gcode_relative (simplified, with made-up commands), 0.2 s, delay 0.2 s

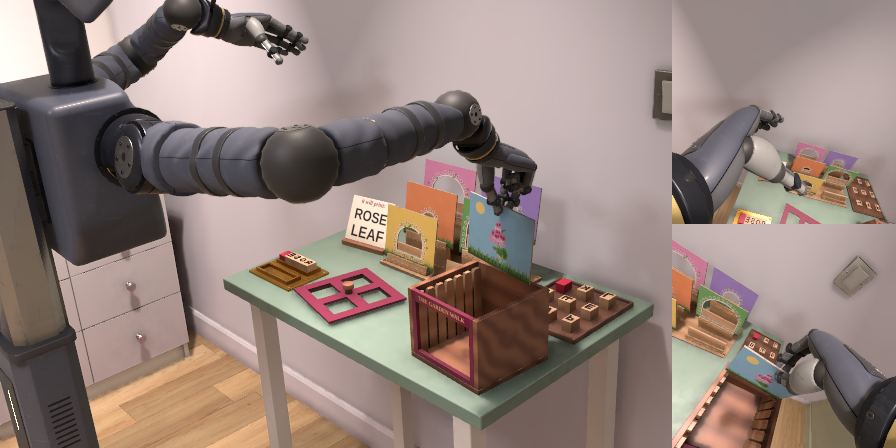R 534 -490 266, 9 7 -99, 99 -7 9, 0, tips 15 40 124, 24 53 125, 6 53 125, -10 42 56, -22 42 51. L 506 29 480, 44 -65 -62, -87 -49 -10, 96, tips 15 12 123, 21 -106 124, 4 -106 125, -13 -107 122, -28 -104 102. Base. Camera -428 -1328 765, 55 74 -38, 78 -62 -8

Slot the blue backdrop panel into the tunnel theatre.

T1 G91 G1 X0.0 Y-3.0 Z-6.2
